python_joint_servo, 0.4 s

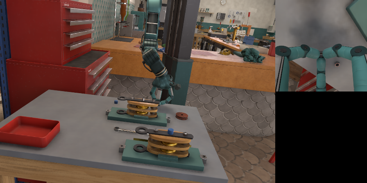R joints -72 13 83 40 -103 83, 123 363 872, 0 0 -100, 100 -6 0, 8, tips 0 -12 135, 11 6 136, -11 6 136. Torso joints 801. Base. Camera 544 1287 1277, -29 -90 -33, -96 28 10
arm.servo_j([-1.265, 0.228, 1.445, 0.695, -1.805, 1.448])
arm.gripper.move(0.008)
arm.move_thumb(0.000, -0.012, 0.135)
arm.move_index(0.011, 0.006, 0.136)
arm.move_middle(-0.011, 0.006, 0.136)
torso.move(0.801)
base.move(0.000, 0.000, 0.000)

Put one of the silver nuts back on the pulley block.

arm.servo_j([-1.244, 0.296, 1.606, 0.742, -1.933, 1.654])
arm.gripper.move(0.000)
arm.move_thumb(0.000, -0.005, 0.130)
arm.move_index(0.000, 0.000, 0.127)
arm.move_middle(0.001, 0.000, 0.127)
